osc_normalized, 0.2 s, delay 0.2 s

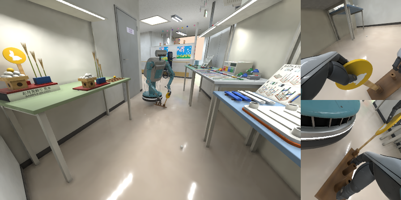R 320 -161 169, -6 -30 -95, 15 94 -31, 92, tips 15 -7 124, 21 100 125, 4 100 125. L 369 117 279, -4 -47 -88, -98 17 -5, 4, tips 14 -38 124, 21 -56 125, 4 -57 125. Base. Camera 1681 -1709 1036, -66 65 -37, 70 71 -1

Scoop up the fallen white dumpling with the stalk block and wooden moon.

[0.000, 0.000, 0.000, 0.000, 0.000, 0.000, -0.64, -0.001, 0.051, 0.000, 0.001, -0.055, 0.000, 0.000, -0.049, 0.000, 0.000, 0.000, 0.000, 0.000, 0.000, 0.000, 1.00, 0.000, 0.000, 0.000, 0.000, 0.000, 0.000, 0.000, 0.000, 0.000, 0.000, 0.000, 0.000]
